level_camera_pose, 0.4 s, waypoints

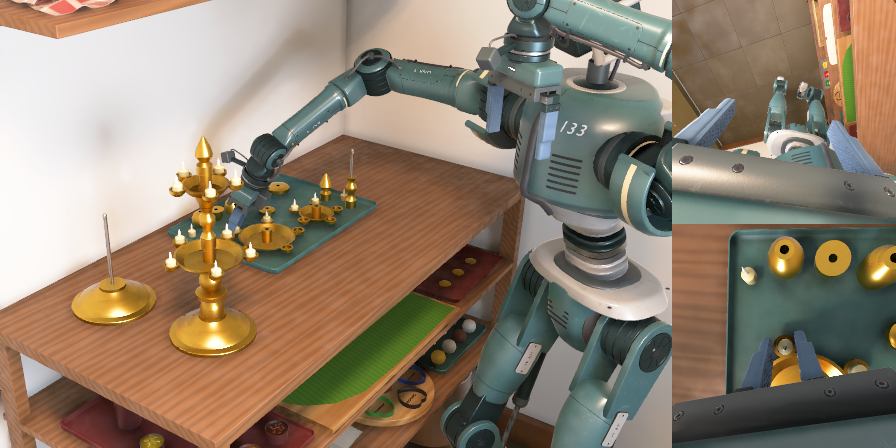R -213 881 1749, -39 91 15, 33 -1 94, 26. L 277 453 1201, 0 100 0, -44 0 90, 110. Base. Camera 921, 1 45 89, 100 -2 0
R447720687461591515533499594026 L569613550500600500456500590110 B500500500

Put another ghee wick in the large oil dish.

R447712697462591519544500590026
